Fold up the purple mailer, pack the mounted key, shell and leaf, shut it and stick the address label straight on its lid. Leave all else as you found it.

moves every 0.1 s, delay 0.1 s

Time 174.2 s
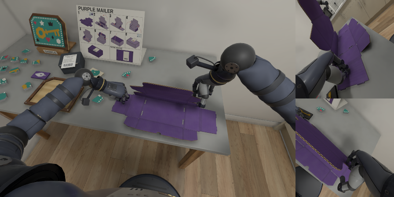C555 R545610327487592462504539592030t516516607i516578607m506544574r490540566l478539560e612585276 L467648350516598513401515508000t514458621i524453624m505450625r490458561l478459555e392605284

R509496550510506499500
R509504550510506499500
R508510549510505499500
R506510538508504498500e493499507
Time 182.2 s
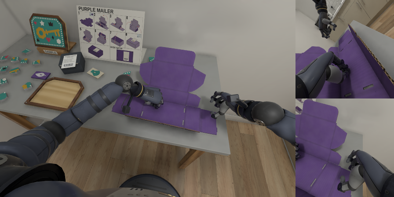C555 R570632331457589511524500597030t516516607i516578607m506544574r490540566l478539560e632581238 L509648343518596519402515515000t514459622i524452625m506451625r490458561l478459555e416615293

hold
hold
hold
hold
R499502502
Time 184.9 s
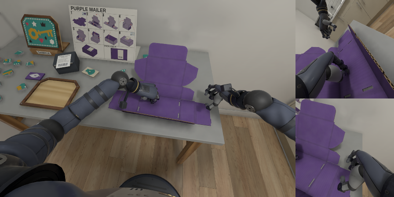C555 R565633342455589509519500598030t516516607i516578607m506544574r490540566l478539560e628586247 L504648350517596520402516510000t512453621i521454623m507448626r489457556l478458551e414614294

L500501501500500500500t504498498i502500500m499505497r500499498
L498505500499500501500t503505501i503496502m500501500r500499498l500499499
L496510500499500501500r500501501l501501501
L495513500499500502500r500502503l501502503
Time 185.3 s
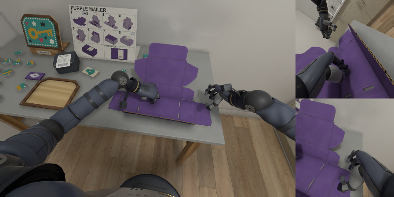C555 R565633341455589509519500598030t516516607i516578607m506544574r490540566l478539560e628586246 L504648350518596520402516510000t513455621i523454624m505449626r490456554l478457549e414614293

Lt502502500m500501499r500502505l501502504
Lt502502500
Lr500501503l501501502
hold
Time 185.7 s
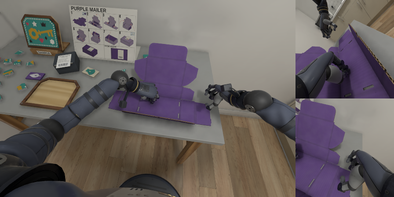C555 R565633342455589509519500598030t516516607i516578607m506544574r490540566l478539560e628586247 L504648351517597519402516510000t513457621i524454624m505449626r490458559l478459553e414614294

Ll501500501
Rt505503502i500504502m500500502 Li502496501
Rt529518504i500520507m500501518r500499508l500500501 Ll500500501
Rt548538496i503541505m498533547r498512538l499501517 Lm500501499
Rt547556481i508554491m498587541r493557553l492526541 Li502496502
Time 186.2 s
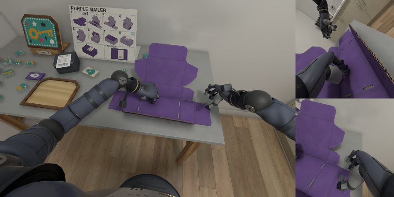C555 R565633342455589509519500598029t525520610i516584611m506543579r490540568l478539560e628586247 L504648351517597519402516510000t513458621i524453624m505449626r490459560l479460554e414614294

Rt523564468m499605508r492600525l481569534
Rt495555467i508523485m501578480r495588498l483578510
Rt487533479i504507494m501524487r499549481l488555488 Lm500502500
Rt489512493i501498502m500502498r500513490l498519488 Lt501501500
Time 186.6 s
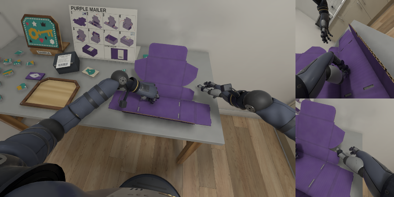C555 R565633342455589509519500598037t572589582i524638602m504644611r482627612l463598602e628586247 L504648351517597519402516510000t514458621i524453624m505449625r490459560l478460555e415614294

Rt495493507i494474520m499475516r500496503l499505495
Rt491476514i490441528m500425511r502450518l502479512
Rt480463513i493419520m501405481r506410496l511438507
Rt468455501i498433506m502425453r507413459l516424479
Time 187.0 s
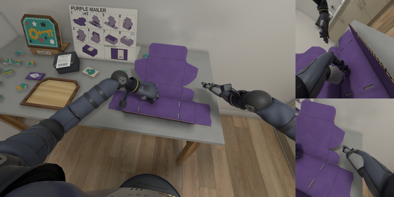C555 R565633342455589509519500598000t555588585i517602625m504596626r484611618l462607598e628586247 L504648351517597519402516510000t513459621i524453624m505450626r490459560l478460555e415614294

Rt471464494i501465498m502468455r504450448l513445459
Rt482478493i500491498l508480465 Lm501501499
Rt491490496i500497499m501499493
Rt496498498m500500498r500500496l501500495 Lt502500500m500502499
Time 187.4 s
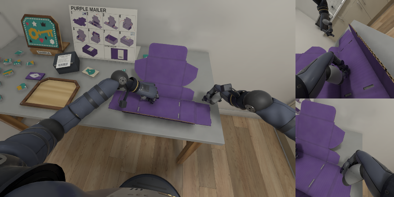C555 R565633342455589509519500598000t526547583i517553626m506544577r490540570l477538565e628586247 L504648351517597519402516510000t513459621i524453624m506450626r490459560l478460555e415614294

R502506513498500501500t498498499i500497499l500501497 Lm500502499
R505513530496500503500
R507518541495500505500
R507519543494500505500
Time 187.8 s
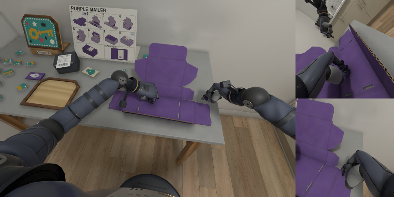C555 R566636348453588506519503598000t522544581i517547624m506544575r490540566l477539560e626587252 L504648351517597520402516510000t514459621i524453625m506450625r490459560l478460555e415614295

R496517536496500504500
R479515527498500502500
R473510506502501500500
R478502481507501498500
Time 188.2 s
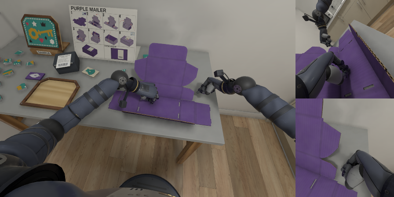C555 R563643362448585500518511598000t522544581i517547624m506544575r490540566l477539560e616592265 L504648351517597519402516510000t514459621i524453624m506450625r490459560l478460555e414613294

R484496467512500497500
R485490468517500495500 Li501497501
R479487478519500492500
R472485488518501488500
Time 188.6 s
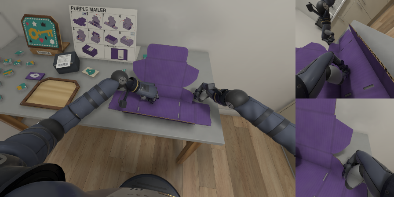C555 R554641351454587519519489598000t522544581i517548624m506544575r490540566l477539560e619599251 L504648351517597519402516510000t514459621i524454624m506450625r490459560l478460555e414614294

R469486499517501487500e481524500
R469489508516500487500e476523508
R471496515514496488500e477518513
R474503520512489488500
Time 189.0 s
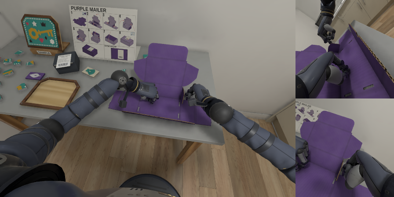C555 R542635351470586541514461591000t522544581i517547624m506544575r490540566l477539560e610608253 L504648351517597519402516510000t514459621i524453624m506450625r490459560l478460555e415614294

R480511525511486489500
R485518529510486490500i500503501
R491517522507489493500
R497509510
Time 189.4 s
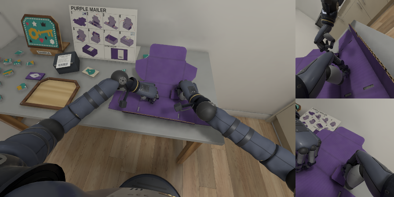C555 R534639361475583549492448585000t522544581i517547624m506544575r490540566l477539560e605609259 L504648351517597519402516510000t514459621i524453624m506450625r490459560l478460555e415614294

R500502503i499503501
hold
R503495494497504502500
R508487483493509506500
